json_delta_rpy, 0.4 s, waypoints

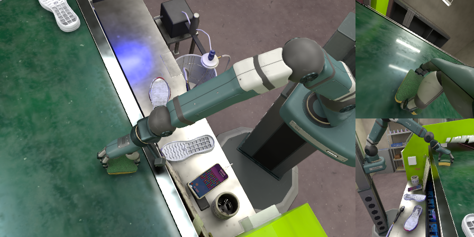R 602 -386 325, 11 9 -99, 66 -75 0, 69, tips 14 3 124, 21 86 126, 5 87 125. Camera 811 -143 1356, -38 -18 -91, -61 79 10

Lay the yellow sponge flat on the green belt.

{"arm": {"position": {"x": -17.3, "y": -36.3, "z": -1.0}, "rotation": {"roll": 0.3, "pitch": 0.0, "yaw": -3.6}, "grip": 0.56, "thumb": {"thumb_x": 1.4, "thumb_y": 6.8, "thumb_z": 0.6}, "index": {"index_x": 0.1, "index_y": -3.9, "index_z": 0.1}, "middle": {"middle_x": -0.1, "middle_y": -2.8, "middle_z": -0.1}}}
